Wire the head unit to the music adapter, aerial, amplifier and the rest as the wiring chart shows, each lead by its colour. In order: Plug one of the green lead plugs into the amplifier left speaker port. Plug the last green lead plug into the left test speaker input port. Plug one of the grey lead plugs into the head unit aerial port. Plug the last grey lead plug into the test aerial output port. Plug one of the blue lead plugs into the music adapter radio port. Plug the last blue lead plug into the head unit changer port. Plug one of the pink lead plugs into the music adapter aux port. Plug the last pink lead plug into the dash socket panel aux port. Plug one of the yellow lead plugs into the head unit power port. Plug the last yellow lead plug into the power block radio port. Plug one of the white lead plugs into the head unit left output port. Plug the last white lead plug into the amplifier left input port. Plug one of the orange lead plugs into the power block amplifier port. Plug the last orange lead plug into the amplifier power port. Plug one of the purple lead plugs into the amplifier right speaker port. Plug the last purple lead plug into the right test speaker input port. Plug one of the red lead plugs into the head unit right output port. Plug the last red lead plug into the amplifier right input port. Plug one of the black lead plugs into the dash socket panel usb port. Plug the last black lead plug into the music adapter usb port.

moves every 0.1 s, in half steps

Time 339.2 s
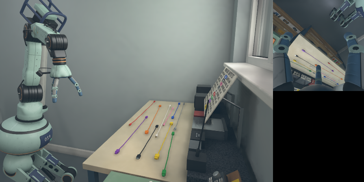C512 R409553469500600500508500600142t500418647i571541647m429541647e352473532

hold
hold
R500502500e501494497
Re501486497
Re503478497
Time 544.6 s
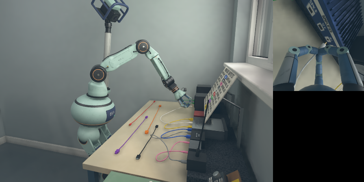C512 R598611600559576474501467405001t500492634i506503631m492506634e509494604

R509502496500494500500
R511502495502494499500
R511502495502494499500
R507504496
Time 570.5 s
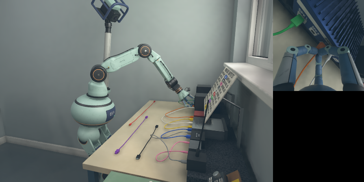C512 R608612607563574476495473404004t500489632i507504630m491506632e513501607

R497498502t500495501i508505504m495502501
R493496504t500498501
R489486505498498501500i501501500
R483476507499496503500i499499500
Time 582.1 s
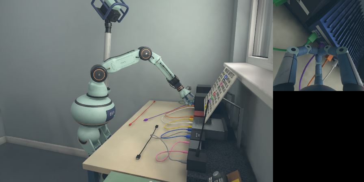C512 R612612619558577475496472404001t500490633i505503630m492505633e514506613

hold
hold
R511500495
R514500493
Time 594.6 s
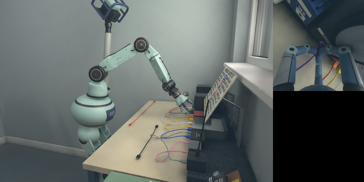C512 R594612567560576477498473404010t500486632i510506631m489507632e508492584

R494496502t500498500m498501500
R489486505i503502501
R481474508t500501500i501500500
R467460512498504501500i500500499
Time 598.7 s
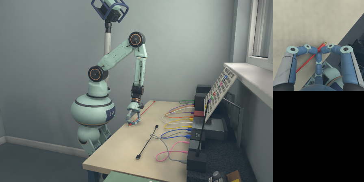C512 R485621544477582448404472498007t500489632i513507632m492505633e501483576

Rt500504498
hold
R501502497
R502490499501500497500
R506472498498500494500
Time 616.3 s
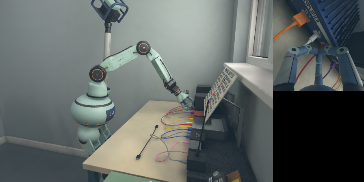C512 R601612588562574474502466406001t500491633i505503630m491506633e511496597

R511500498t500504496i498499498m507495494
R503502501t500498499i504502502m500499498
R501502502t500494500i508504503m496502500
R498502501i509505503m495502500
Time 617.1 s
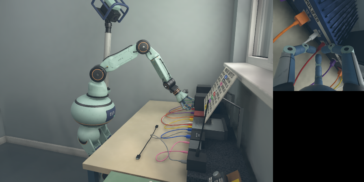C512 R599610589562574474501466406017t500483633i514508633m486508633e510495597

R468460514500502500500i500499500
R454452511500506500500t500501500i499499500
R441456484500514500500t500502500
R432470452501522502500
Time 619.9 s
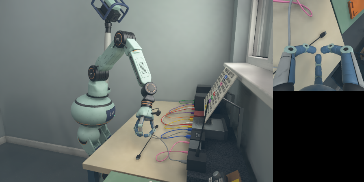C512 R502607462481582446405471490015t500485633i513507633m486508633e482485539

R477538465
R483534475498502501500
R491520487
R498506497500500500500
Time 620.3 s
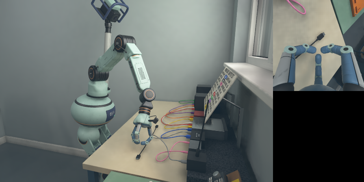C512 R499613458479582446405471492015t500485633i513507633m486508633e483491534

hold
hold
R501512483500502500500
R498522465500504500500
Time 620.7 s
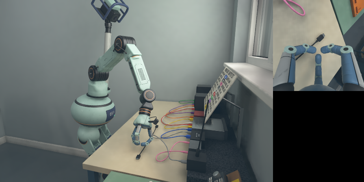C512 R499614455479582446405471493015t500485633i513507633m486508633e483493533

R498526458500504500500
R498526461
R498526475499502498500
R497522488
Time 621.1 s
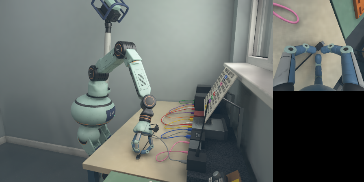C512 R499620448478582447404471496015t500485633i513507633m486508633e483500527

R498516494500500500500
R499512498t500505500i495497500m505498500
R500508500
R500506500t500505500i495497500m504497500
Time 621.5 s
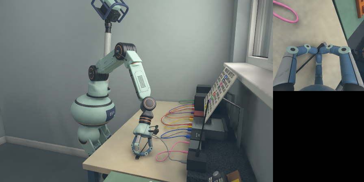C512 R499622448478582447404471495006t500489633i509505633m491507633e483502526

R500506500t500505500i495497500m504496500
R500508500t500501500i499500500m500499500
Rt500502497i496498496m503497496
Rt500503496i494497495m504496495
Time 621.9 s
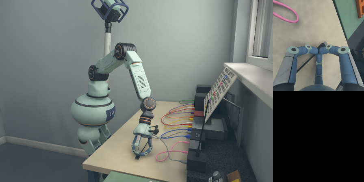C512 R499622448478582447404471495004t500490633i509505633m491507633e484502526

Rt500503497
Rt500503498m505496497
R500504500t500504498i495497498m505495496
R500490500499500498500
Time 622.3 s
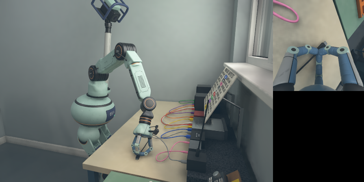C512 R499622448478582447404471495001t500491632i505503630m492506632e484502526

R500472500496500498500t500505497i494497497m507494495
R501450502493496500500t500506496
R499442503491492501500t500505497i496498497m506495495
R498440501484484506500
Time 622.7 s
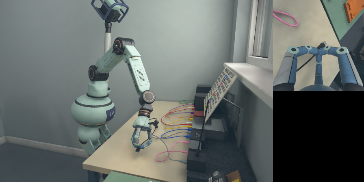C512 R499611448481579441404471493001t500490633i505503631m492506633e482495530

R498444501479476509500
R502446503478470507500
R507450503480468506500
R514456503482468502500
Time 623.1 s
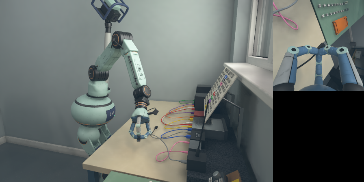C512 R500599448492567427410464476001t500491633i505503631m492506633e479486535

R523464502484466498500
R531474503488464496500
R537482505491464494500
R538488503493464493500t500506496i495497496m507495494
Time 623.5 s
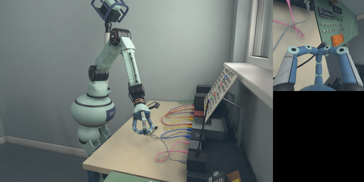C512 R508594449515561422417465456001t500491633i505503631m492506633e476481537

R540490502497464492500i494496496m508494494
R540496502499464491500t500507495i493496495m509494493
R542498501502464492500
R543502503503464493500
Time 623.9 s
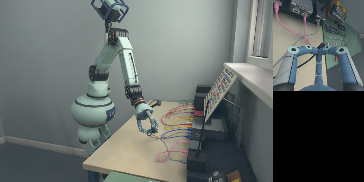C512 R517593450539559429430470436001t500491633i505503631m492506633e473481535

R540502502503464493500
R540502500506464494500
R543504500507462496500
R542506498504462499500
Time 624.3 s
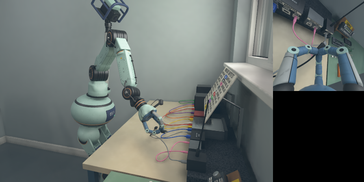C512 R527594451558560445449474418001t500491633i505503631m492506633e471484531

R543506500505462504500
R543510500504464507500
R544516497504464509500
R538528496504464514500
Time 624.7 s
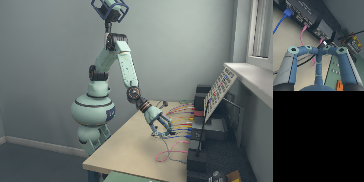C512 R537597451566566464474475407001t500491633i505503631m492506633e472489527

R530536495502468518500
R526546492502470521500
R523548492499474520500t500505497i495497498m506495495
R521544491499484513500
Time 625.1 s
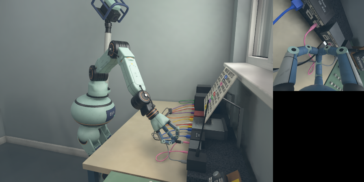C512 R542606450563575477496473404001t500491633i505503631m492506633e475500522

R519534492i495497497
R512520497500498500500m507495495
hold
hold
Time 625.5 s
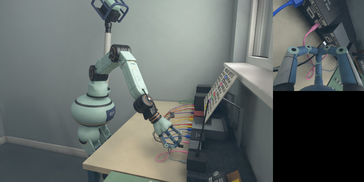C512 R545611449562576479499473404001t500490633i505503631m492506633e477505520

hold
R502500499
R508500497501498497500
R509500496
R508500494502498496500
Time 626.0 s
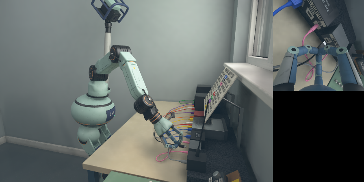C512 R546611449563575479500474404001t500490633i505503631m492506633e477506520

R511500495502496496500
R509500496502496496500
R507502496
R504506495
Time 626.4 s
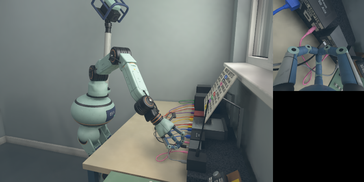C512 R548610448565574482501475403001t500490633i505503631m492506633e477509518

R504506495
R504506495
R502506496
R502504496
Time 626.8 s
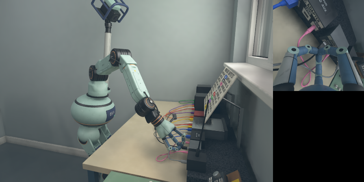C512 R549612447565574482501475403001t500490633i505503631m492506633e477511518

R502504496
R504504495
R507502496t500507496i494497496m508495494
R509500496t500507495i493497495m509494493
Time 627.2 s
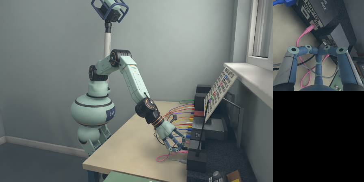C512 R549613446565574482501475403001t500490633i505502631m492505633e477512517

R515498497t500508495i493496495m510494492
R518498498
R518498495
R520500494
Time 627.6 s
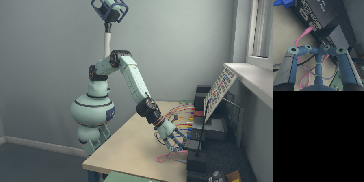C512 R550612446565574482501476403001t500490633i505502631m491505633e478513517

R522502493
R520502494
R523502492
R503502498500500500500
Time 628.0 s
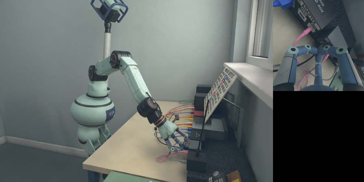C512 R551612446565574482501476403001t500489633i505502630m491504633e478514517

R503502501
hold
hold
hold
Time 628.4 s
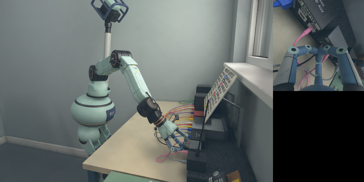C512 R551612446565574482501476403001t500490633i505502631m491505633e478513518

hold
R513500498499500498500
R518500495
R518500495
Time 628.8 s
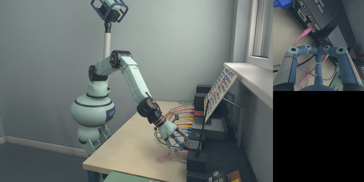C512 R551612446565574482501475403001t500490633i505502631m491505633e478513518

R517502496
R509502499t500505496i497499497m507497494
R503502501t500499499i504503501m500500498
R501502502t500495500i508505502m496503500
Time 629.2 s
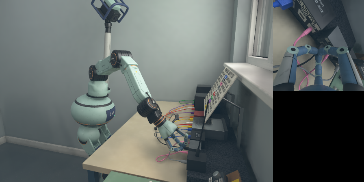C512 R551612446565573482501475403003t500489632i506504631m491505632e478513518

Rt500494500i508505502m495503500
R497498502i506504502m495503501
R492496503t500499500i503502501
R488486503m496502501
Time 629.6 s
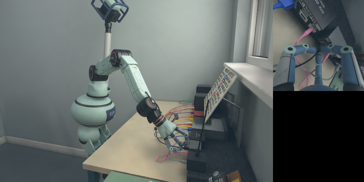C512 R551612446565573482501475403014t500484632i513508632m488507632e478511518

R482474505500498500500
R466460510501490502500
R456450520499480503500m501500500
R456456539498462504500m502499500
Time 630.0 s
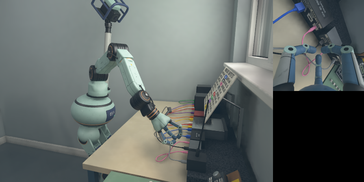C512 R544604449566574486508475404016t500485632i513508633m485509633e473503519

R465470557498448504500
R475484564499442506500
R483494569499440506500
R487498567498440504500
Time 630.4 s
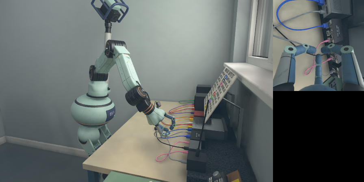C512 R537599465563576515551473419015t500485632i513508633m487508633e470499519

R488500565498438504500
R489502567498438504500
R491502566498440504500
R491502566495440503500
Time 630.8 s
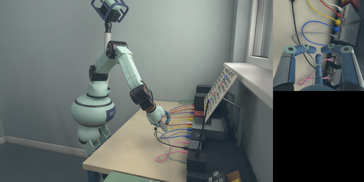C512 R535599478552578536579472445015t500485632i513508633m487508633e472500520

R491502566495440503500
R492504568497440502500
R492510568496438501500
R492518570496438501500
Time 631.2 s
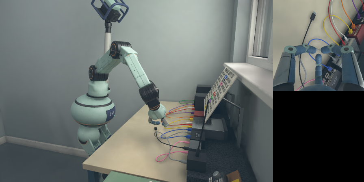C512 R532601495528580553595471493015t500485632i513508633m487508633e477500523

R492524570496442501500
R493532565497446499500
R494538557497454499500
R495542547498472501500
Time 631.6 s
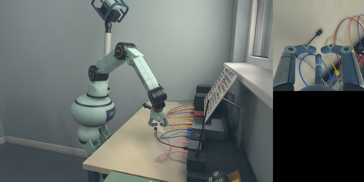C512 R529607508510581557592471526015t500485632i513508633m487508633e484502527

R496536534500488500500
R497520517500498500500
hold
hold
hold
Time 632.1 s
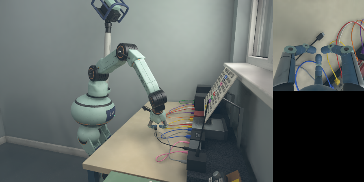C512 R529612512507582557591471531015t500485632i513508633m487508633e486503528

R496510515500498500500
R492522532498496501500
R492526539498496501500
R493524536
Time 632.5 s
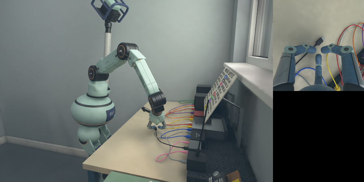C512 R527616518505582557590472533015t500485632i513508633m487508633e487502530

R495524525500498500500
R499522513
R501518504
R501514502t500505500i496497500m504497500
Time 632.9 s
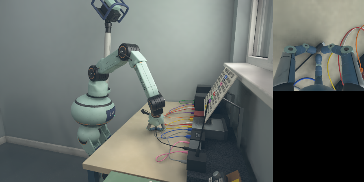C512 R526621521505582557590472534015t500485632i513508633m487508633e488503530

R500508500
R500504500t500505500i496497500m504497500
R500504500t500504500i495498500m504497500
R500504500t500502500i495498500m502499500
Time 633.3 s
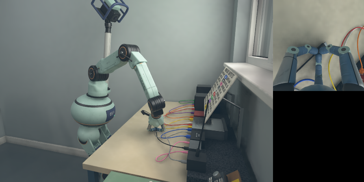C512 R527622521505582557590472534005t500490633i509505633m491506633e489504530

Rt500501499i498499499m502499498
Rt500503497i495497496m505496495
hold
Rt500504497
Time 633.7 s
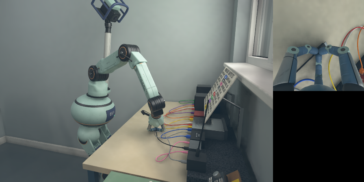C512 R527622521505582557590471534002t500490633i507504631m492506633e489504530

Rt500505497i496498497m506496495
R500488500
R500470500500500500500t500505496i495497497m507495494
R500452500500504500500t500505497i496498498m507495495
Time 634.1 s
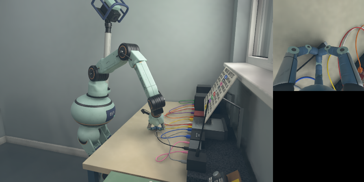C512 R527619521505582557590472534001t500491632i506503630m492506633e488502531

R500440500500510500500
R499426498503528501500
R498420494504546502500
R503430476504554499500
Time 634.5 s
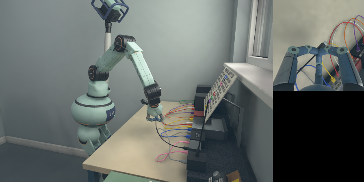C512 R527603520516582555595472514001t500491633i505503630m492506633e482489534

R513446458504556499500
R517468443504556499500
R520482436504556499500
R520492436506556498500
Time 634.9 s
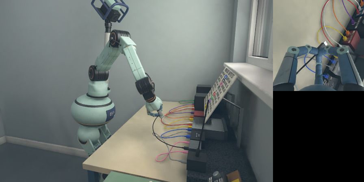C512 R531595509538580546592472472001t500491633i506503631m492506633e475484534

R521498438503556498500t500506496i495497497m508494494
R521500438502556496500t500507495i494496496m509493493
R521502438502556496500i493496495
R521504438503558498500m510493492
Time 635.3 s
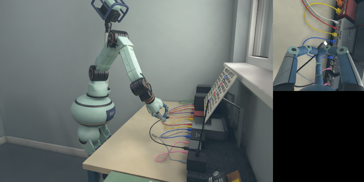C512 R536594496554578531575472440001t500491633i505503631m492506633e473484531

R523504437502558496500
R525506436501558497500
R527512436501558497500
R531522441499556496500
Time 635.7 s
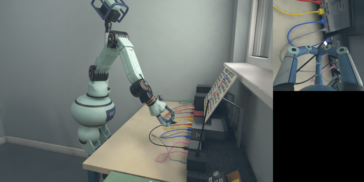C512 R542596480564577503537474411001t500491633i505503631m492506633e474486531

R533534449499554496500
R533548466499548496500
R528554484499536498500
R524548493497520499500
